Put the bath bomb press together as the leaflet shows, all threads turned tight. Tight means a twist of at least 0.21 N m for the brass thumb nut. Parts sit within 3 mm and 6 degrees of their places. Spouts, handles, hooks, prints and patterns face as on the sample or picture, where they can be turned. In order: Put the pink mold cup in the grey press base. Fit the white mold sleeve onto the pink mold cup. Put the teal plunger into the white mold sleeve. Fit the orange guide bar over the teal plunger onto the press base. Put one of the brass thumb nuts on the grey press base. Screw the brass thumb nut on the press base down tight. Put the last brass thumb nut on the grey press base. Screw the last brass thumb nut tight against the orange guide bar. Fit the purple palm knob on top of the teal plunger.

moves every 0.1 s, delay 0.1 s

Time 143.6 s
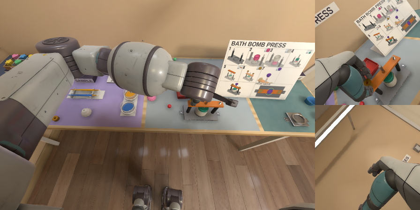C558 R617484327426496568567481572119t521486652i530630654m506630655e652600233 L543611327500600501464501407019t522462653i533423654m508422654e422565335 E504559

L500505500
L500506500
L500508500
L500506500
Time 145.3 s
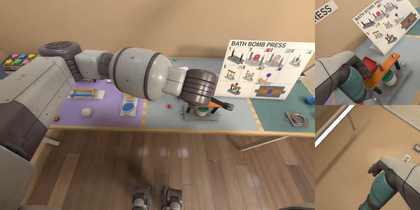C558 R617484327426496568567481572119t521486652i530630654m506630655e652600233 L543615327500600501464501407035t522469653i534414655m508414654e422567334 E504559

L500500505499500500500
L501499510e498495501
L496499515e491493500
L491499519e484494498
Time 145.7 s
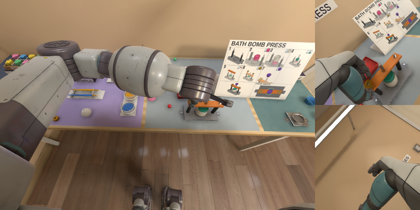C558 R617484327426496568567481572119t521486652i530630654m506630655e652600233 L542615330500600500464500407038t522473653i534414655m509414654e420565334 E504559

L494500523e488496498
L504500524t499494500e499496500
L516500518t500492500e512498503
L525500508t503492500e522500505
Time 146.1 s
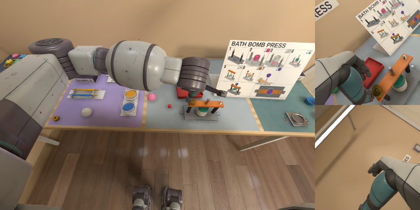C558 R617484327426496568567481572119t521486652i530630654m506630655e653600233 L543615339500600500464500407039t517473653i534414655m509414654e420564334 E504559

L525500494t505493500
L520500483t508498500
L508500476t507502500
L495500475t505505501
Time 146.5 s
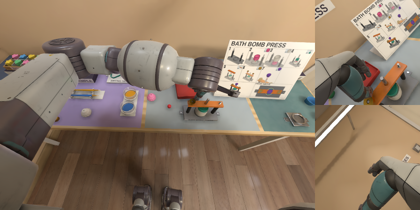C558 R617484327426496568567481572119t521486652i530630654m506630655e652600233 L550615334500600500464500407029t523464652i534414655m509414654e427566336 E504559

L483500482t501506501e489501498
L477501492t498507501e479498497
L477500506t496506500e475496496
L482500517t494503500e477495496
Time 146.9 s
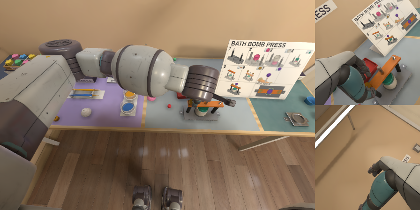C558 R617483327426496568567481572119t521486652i530630654m506630655e652600233 L543615330500600500464501407038t527473654i534414655m509414654e421565335 E504559

L493500524t493500500e486495498
L505500525t495496499e499496500
L516500518t498493499e513498503
L524500508t501492499e522500505
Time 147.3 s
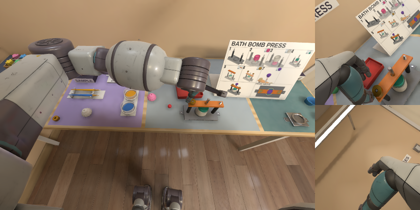C558 R617484327426496568567481572119t521486652i530630654m506630655e653600233 L543616339500600500464500407041t516475653i534414655m509414654e419564334 E504559

L525500495t504493500e526502505
L521500484t509496500e524504504
L509499475t511502501e515505502
L496500474t508506502e503505499
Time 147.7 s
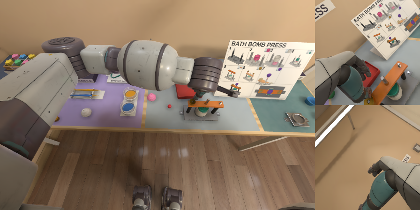C558 R617484327426496568567481572119t521486652i530630654m506630655e652600232 L550615334500600500464500407026t521461651i534414655m509414654e427565336 E504559

L484500481t504510502e489503497
L476500492t500510502e479500496
L476501506t498507501e475498495
L482501517t495504501e477496496
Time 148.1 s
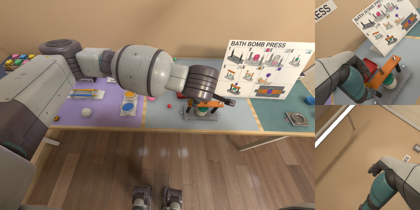C558 R617484327426496568567481572119t521486652i530630654m506630655e652600233 L543615330500600501464501407039t526473654i534414655m509414654e421565335 E504559

L494500523t495500500e487495498
L506500524e500496501
L517499518t498494499e513497504
L524500508t501491499e522501505
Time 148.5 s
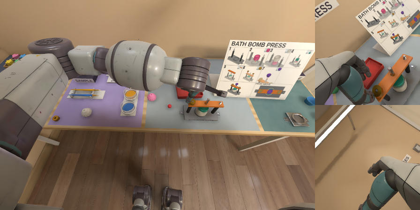C558 R617484327426496568567481572119t521486652i530630654m506630655e653600233 L543615338500600500464500407043t516478654i534414655m509414654e419564335 E504559

L525500495t506491499e526503505
L521500484t511494500e524504503
L511500475t513500501e516505501
L497500474t509505502e504505499
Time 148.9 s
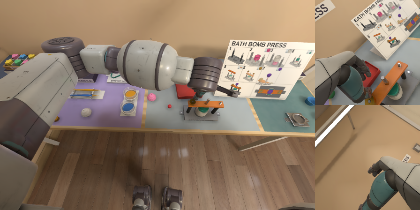C558 R617484327426496568567481572119t521486652i530630654m506630655e652600233 L550615334500600500463500407027t522462651i534414655m509414654e427565336 E504559

L484501480t504508502e490504498
L477500490t500508501e481501496
L484500498t497505500e485499497
Lt494503500
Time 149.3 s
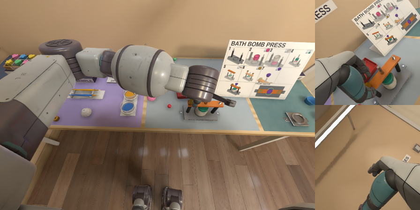C558 R617484327426496568567481572119t521486652i530630654m506630655e652600233 L544615329500600501464501407036t526471653i534414655m509414654e422566335 E504559

Lt495501500
L501500500t497500500
L499500501t498499500
L492500509t498498500
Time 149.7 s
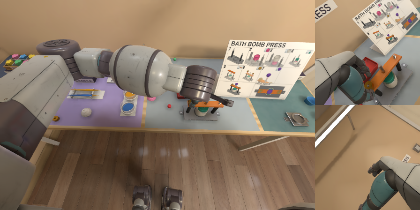C558 R617484327426496568567481572119t521486652i530630654m506630655e652600233 L543615329500600500464500407038t522472653i534414655m509414654e421566335 E504559

L487500517
L493500524t498496500
L505500525
L518500519t501495499e514496505
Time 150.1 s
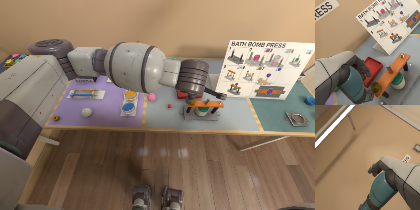C558 R617484327426496568567481572119t521486652i530630654m506630655e653600233 L541615337500600500464500407038t518472654i534414655m509414654e418565334 E504559

L526500508e523498506
L525500493t503497500e526502505
L519500482t504500500e523504503
L506501476t502502500e513505501
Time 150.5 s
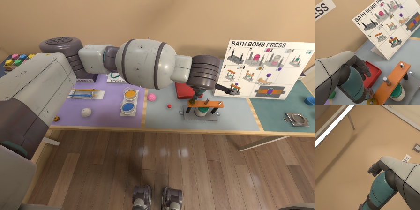C558 R617484327426496568567481572119t521486652i530630654m506630655e652600233 L550615336500600500464500407031t521465652i534414655m509414654e427565336 E504559

L494500475t502505501e501504499
L482501481t500505501e488503497
L475500492t498506501e477500496
L475500506t497504500e473497495
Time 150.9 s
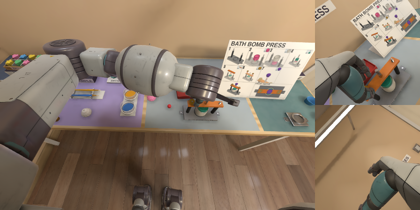C558 R617484327426496568567481572119t521486652i530630654m506630655e652600233 L545615329500600500464501407036t524470653i534414655m509414654e423566335 E504559

L480500518t496502500e475496495
L493500525t497500500e486494498
L506501526e499496501
L518500519t500497500e514497504
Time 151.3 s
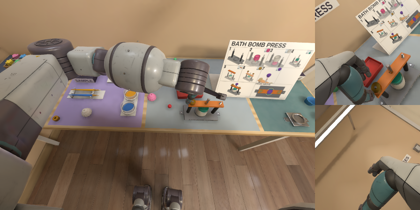C558 R617484327426496568567481572119t521486652i530630654m506630655e653600233 L541615337500600500464500407041t518475654i534414655m509414654e418564334 E504559

L525500508t502495500e523501506
L525500494t504495500e527503505
L520500481t508497500e525505503
L509499474t509502501e515505501
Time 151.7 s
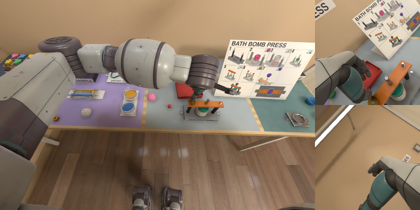C558 R617484327426496568567481572119t521486652i530630654m506630655e652600232 L550615337500600500463500407030t518465652i534414655m509414654e426564336 E504559

L496501473t506505501e503505499
L483501480t502507501e489503497
L476500490t499504500e479500496
L481500494t497502500
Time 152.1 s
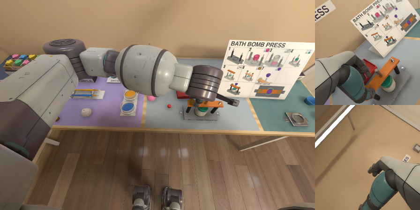C558 R617484327426496568567481572119t521486652i530630654m506630655e652600233 L545616329500600501464501407036t525471653i534414655m509414654e423566335 E504559

L490499493t496500500
L498499494
hold
hold
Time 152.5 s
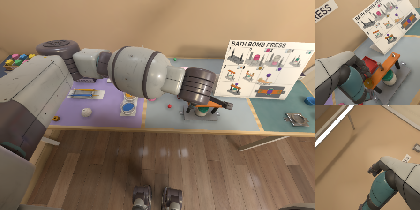C558 R617484327426496568567481572119t521486652i530630654m506630655e652600233 L543615327500600500464500407036t521471653i534414655m509414654e421566335 E504559

hold
L499502500t500498500i500502500m500502500
L500504500t500495500i500505500m500505500
L500504500t500495500
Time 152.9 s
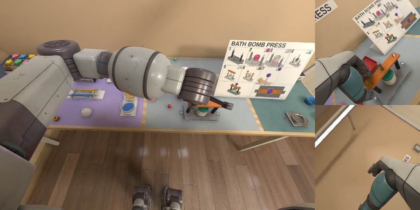C558 R617484327426496568567481572119t521486652i530630654m506630655e652600233 L543616327500600500464500407033t521469653i534416655m509416654e421566334 E504559

Lt500495500i500505500m500505500
Lt500496500i500505500m500505500
Lt500496500i499500500m499500500
Lt500496500i500499500m500499500
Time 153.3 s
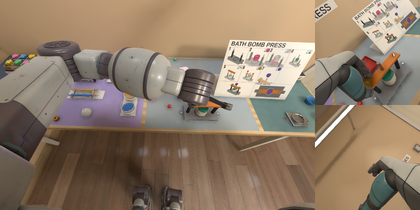C558 R617484327426496568567481572119t521486652i530630654m506630655e652600233 L543616327500600500464500407023t521463653i534420655m509419655e421566334 E504559

Lt500495500
Lt500496499i500504499m500503499
Lt501486495i499510497m499510496
Lt502480493i498513496m499513495
L500500500500502500500
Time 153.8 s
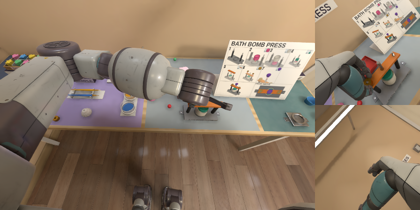C558 R617484327426496568567481572119t521486652i530630654m506630655e652600233 L542616327500600500464500407019t521460653i534420654m508421654e421567334 E504559

L500500500500516500500m500510497
L500500500500532500500e468483496
L500500499499540500500t502479493
L500500499499541500500t501476492i498512497m500511496e467478495
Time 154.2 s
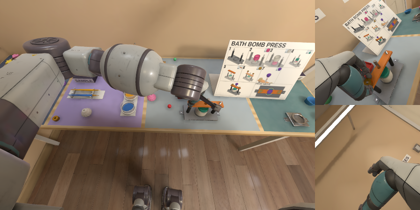C558 R617484327426496568567481572119t521486652i530630654m506630655e652600233 L543616327499600501432500426018t522460653i533421654m508421654e411561333 E504559

L501500499499541499500t502473490i498514496m500513495
L501500498499541499500t501474490i498513496m500512495e481475497
L501500498499539499500t500479493i499510497m500509496
L502500497499537500500t499475490i499512496m500510495e499471504
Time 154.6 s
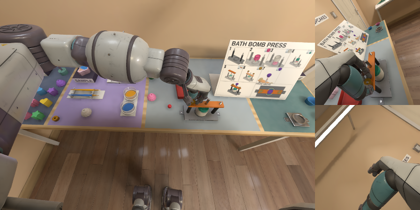C558 R617484327426496568567481572119t521486652i530630654m506630655e652600232 L542616327500600501403500475017t525460653i533421654m508423654e403551331 E504559

L502500497499526500500t498472489i498514496m501511495e504474505
L503500496499512500500m501511495
L502499495499504500500t495472489
L502500495
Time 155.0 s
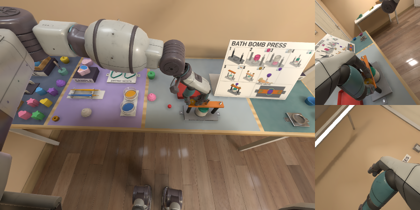C558 R617484327426496568567481572119t521486652i530630654m506630655e652600232 L542616328501600501400501497016t527460653i533421654m507424654e403544332 E504559

Lt494472489
hold
L502500496499506501500t493472489
L501500497499513501500
L501500497500517500500t492472488
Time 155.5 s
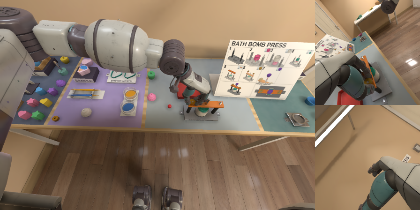C558 R617484327426496568567481572119t521486652i530630654m506630655e652600232 L542616328500600500400500502017t527460653i533421654m507424654e404544333 E504559

L501500496500518500500e508498503
L501500496500514501500t490472489i499515495m501509496e507499503
Le506500502
Lt488472489
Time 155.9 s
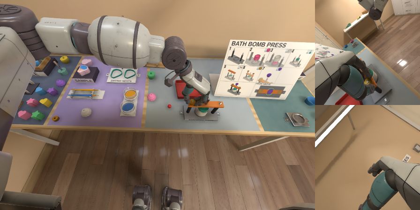C558 R617484327426496568567481572119t521486652i530630654m506630655e652600232 L542616328501600501402501521016t528459653i534421654m507424654e405543333 E504559

hold
Lt494475491i498513496m501508496
L501499496t494489496i499506498m501504498
Lt500501500i499500500m500499500
Li500499500
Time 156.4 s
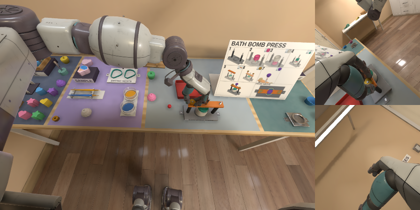C558 R617484327426496568567481572119t521486652i530630654m506630655e652600232 L542616328501600501402501521017t529460653i534420654m507424654e405543333 E504559

L500499496
Lt499499500i500499500m500499500
Lt500500499i500498500m500499499
Lt499506499i500494500m500495499
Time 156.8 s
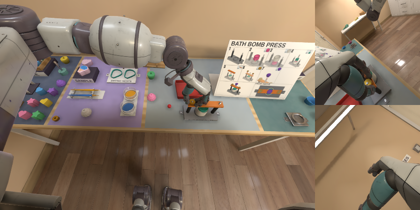C558 R617484327426496568567481572119t521486652i530630654m506630655e652600233 L542616328500600500403500522022t528462653i534420654m507421654e405543334 E504559

Lt496511500i500491500m501490500
L500494500t494514500i500489500m502486500
L500486500t495503501i500499500m502497501
L493478499500499500500t497502500i500499500m501498500
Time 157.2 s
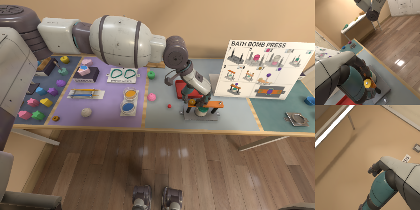C558 R617484327426496568567481572119t521486652i530630654m506630655e652600233 L542615327500600500403500522044t524474653i534409654m508410654e405542334 E504559

L484472499500497500500e481482494
L468475498500495500500e465482486
L454484498499493500500t499501500e453488478
L446493497499492500500e447494472
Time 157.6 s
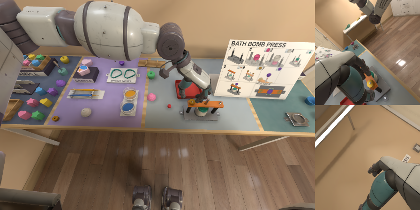C558 R617484327426495568567481572119t521486652i530630654m506630655e652600233 L533605327500600501402500517043t522474653i534410654m509410654e392536328 E504559

L444499497499493500500e446498468
L445500497500494501500e448499465
L446501498500494501500e449499461
L446502497500494501500e451500458
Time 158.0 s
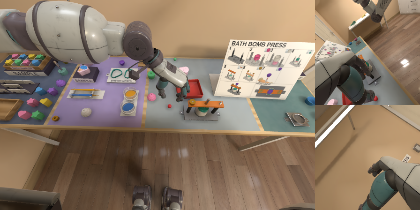C558 R617483327426496568567481572119t521486652i530630654m506630655e652600233 L510603325501600501400500507044t521474653i534410654m509410654e370535313 E504559

L445503497499494500500e453501454
L445504497499494500500e457501452
L446504498500494501500e459500450
L446506498500495501500e462501448
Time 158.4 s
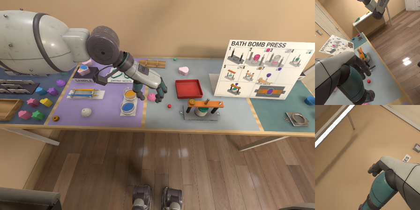C558 R617484327426496568567481572119t521486652i530630654m506630655e652600233 L487605324501600500400501498044t521474653i534410654m509410654e351536292 E504559

L446506497499495501500e465501446
L446506497499495501500e469501445
L446506497500494501500e472500443
L446507498500494501500
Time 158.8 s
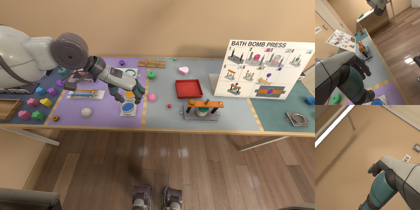C558 R617484327426496568567481572119t521486652i530630654m506630655e652600233 L464607322501600500400501491044t521474653i534410654m509410654e337536268 E504559

L446507498500495501500
L446507498499495500500
L446508498499494500500
L446509497500494501500
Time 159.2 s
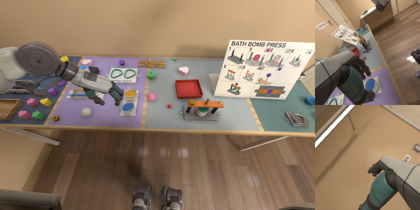C558 R617484327426496568567481572119t521486652i530630654m506630655e652600233 L441610321501600500402501482044t521474653i534410654m509410654e330537244 E504559

L446509497500495501500
L446509498500495501500
L447509498500494500500
L447510498500494500500e498500463
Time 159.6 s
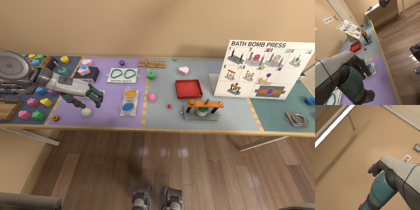C558 R617484327426496568567481572119t521486652i530630654m506630655e652600233 L418614320501600500403501475044t521474653i534410654m509410654e328535225 E504559

L446511498500494501500e500502465
L447511498500494501500
L447512497499494501500
L448513498499494501500
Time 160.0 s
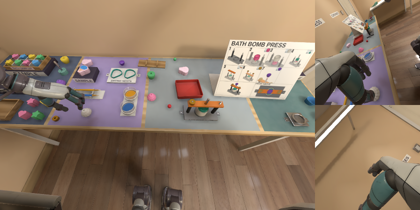C558 R617483327426496568567481572119t521486652i530630654m506630655e652600233 L396618318501600500406501466044t521474653i534410654m509410654e329535212 E504559

L448515498500494501500e502501482
L448517498500494500500e502503484
L449519498500493500500e502502487
Re499500500 L457520498500493501500
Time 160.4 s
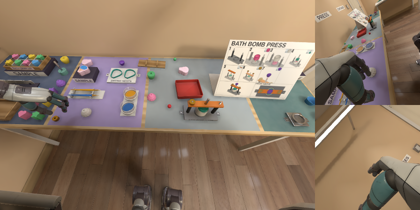C558 R617483327426496568567481572119t521486652i530630654m506630655e653599233 L374624316501600500409501458044t521474653i534410654m509410654e329534205 E504559

L468518499500494501500e500499496
L482512500e500502498
L493508499
hold
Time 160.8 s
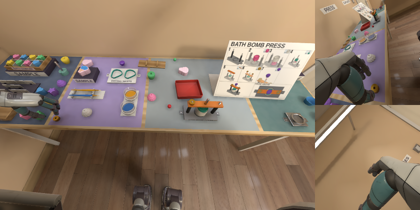C558 R617484327426496568567481572119t521486652i530630654m506630655e652601233 L362632316501600500412501452044t521474653i534410654m509410654e330536204 E504559

L501498501
hold
L500500500500499500500
L500502500
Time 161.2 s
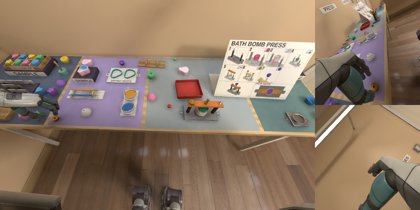C558 R617484327426496568567481572119t521486652i530630654m506630655e652600233 L362631316500600500412500452044t521474653i534410654m509410654e329535204 E504559

L500509499
L500515499
L500518499
L500518499t500498500i499502500m500501500
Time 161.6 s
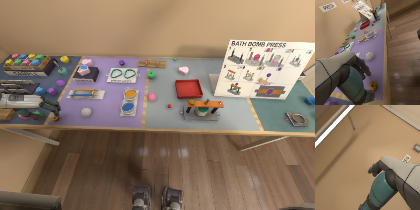C558 R617484327426496568567481572119t521486652i530630654m506630655e652600233 L362636316500600500413500451044t521474653i534410654m509410654e329535206 E504559

L500518498t500495500i499505500m500504500
L500515498
Lt500496500i500505500m500504500
L500502500t500497500i500504500m500504500
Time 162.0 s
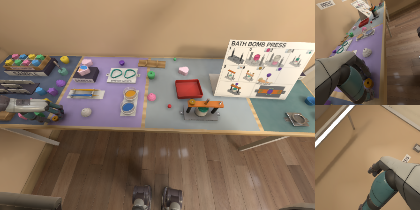C558 R617483327426496568567481572119t521486652i530630654m506630655e652600233 L362642315500600500413500451036t521470653i533414654m509414654e329536208 E504559

Lt500497500i500504500m500504500
Lt500496500i500505500m500504500
Lt500496500i500505500m500504500
Lt500495500i500505500m500504500
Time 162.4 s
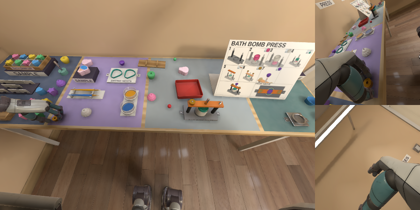C558 R617484327426496568567481572119t521486652i530630654m506630655e652600233 L362642315500600500413500451030t521469653i533420655m509418654e329535208 E504559

Lt500494500i500505500m500504501
Lt500494500i500505500m500504501
Lt500493499i500505500m500505500
Lt500497500i500501500m500506500
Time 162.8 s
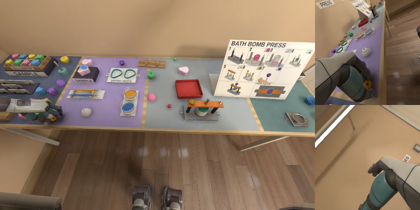C558 R617484327426496568567481572119t521486652i530630654m506630655e652600233 L362642315500600500413499451023t521467654i534425655m509423655e329535208 E504559

Lt500492498i500502499m500502499
Lt501487497i499504498m500503498
Lt501481495i499506498m500505497
L501497500
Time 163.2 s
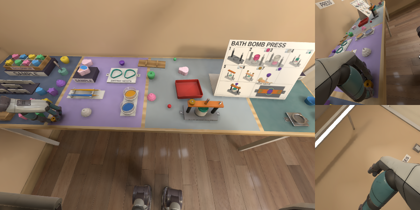C558 R617484327426496568567481572119t521486652i530630654m506630655e652600233 L362642315500600500413499451020t521466654i533426654m509424655e329535208 E504559

L501489500i499506498m499507497
L500483501i499507498
L500482500
L500487500
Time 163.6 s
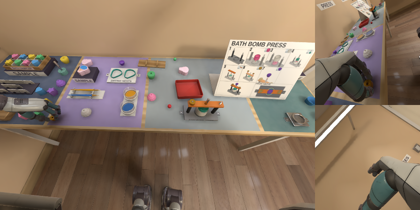C558 R617483327426496568567481572119t521486652i530630654m506630655e652600233 L362637315500600500413500452019t521464653i534426654m508424655e329535205 E504559

hold
L500499500
hold
hold
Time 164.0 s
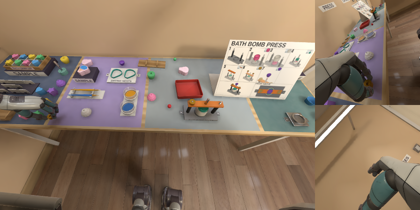C558 R617483327426496568567481572119t521486652i530630654m506630655e652600233 L362635315500600500413500451019t521464653i534426655m508424655e329535204 E504559

L510493502
L525485506e500503502
L539480509
L547478511
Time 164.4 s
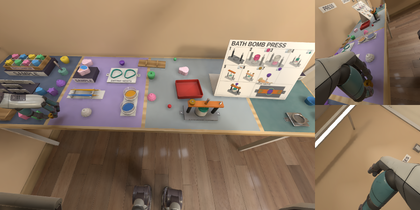C558 R617483327426496568567481572119t521486652i530630654m506630655e653600233 L369631316500600500413500451019t521464653i534426655m508424655e329535205 E504559

L551479512
L553482512500499499500
L554484511
L554485510
